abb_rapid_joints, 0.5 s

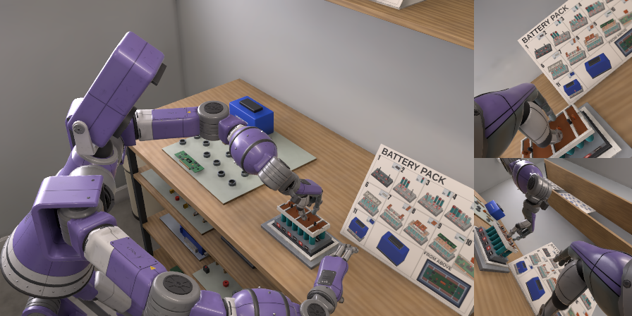R joints 112 54 -110 63 19 47 50, 657 -246 151, 56 48 -68, 21 71 68, 96, tips 15 -12 123, 21 106 124, 4 106 125, -13 107 122. L joints 113 12 -94 76 49 -89 96, 632 25 113, 5 4 -100, -87 -49 -7, 10, tips 15 -28 124, 15 -63 125, 6 -44 74, -10 -40 65. Torso joints 437. Base. Camera 367 -1087 1105, 4 82 -57, 100 -8 -3
T_ROB_R: MoveAbsJ [111.7,54.2,-110.3,63.4,18.9,47.1,50.2], vmax, fine, tool0;
T_ROB_R: g_MoveTo 96.0;
T_ROB_R: Set_thumb [15.0,-12.1,123.1];
T_ROB_R: Set_index [21.1,105.7,124.2];
T_ROB_R: Set_middle [4.0,106.4,125.3];
T_ROB_R: Set_ring [-12.5,106.8,121.6];
T_ROB_L: MoveAbsJ [113.2,11.6,-94.5,76.2,48.6,-89.0,96.4], vmax, fine, tool0;
T_ROB_L: g_MoveTo 10.4;
T_ROB_L: Set_thumb [15.1,-28.1,124.4];
T_ROB_L: Set_index [15.2,-63.4,125.5];
T_ROB_L: Set_middle [6.5,-43.6,73.7];
T_ROB_L: Set_ring [-9.9,-40.2,65.2];
Set_torso [437.3];
Set_base [0.0,0.0,0.0];

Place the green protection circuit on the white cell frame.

T_ROB_R: MoveAbsJ [111.7,54.1,-110.3,63.2,18.9,47.2,50.2], vmax, fine, tool0;
T_ROB_R: Set_thumb [14.9,-12.0,123.1];
T_ROB_R: Set_index [21.1,105.6,124.3];
T_ROB_R: Set_middle [3.9,106.3,125.3];
T_ROB_R: Set_ring [-12.6,106.7,121.6];
T_ROB_L: MoveAbsJ [118.2,15.4,-92.9,82.4,52.6,-93.1,95.7], vmax, fine, tool0;
T_ROB_L: g_MoveTo 8.3;
T_ROB_L: Set_thumb [15.0,-30.3,124.3];
T_ROB_L: Set_index [15.1,-63.8,125.1];
T_ROB_L: Set_middle [6.5,-43.6,74.7];
Set_base [-0.1,0.1,0.0];
